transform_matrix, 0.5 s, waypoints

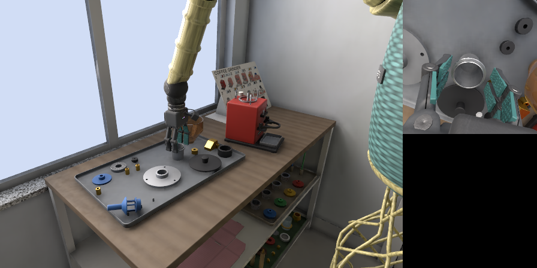R 777 -196 847, 0 0 -100, -7 -100 0, 68. Base. Camera 301 628 1327, 38 -83 -42, -91 -42 1
matrix: 0.997 -0.075 0.001 0.777 -0.075 -0.997 -0.005 -0.196 0.001 0.005 -1.000 0.847; gripper: 0.068
base: 0.000 0.000 0.000

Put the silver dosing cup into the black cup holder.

matrix: 0.997 -0.074 0.005 0.778 -0.074 -0.997 -0.005 -0.196 0.005 0.005 -1.000 0.847; gripper: 0.047
base: 0.000 0.000 -0.001
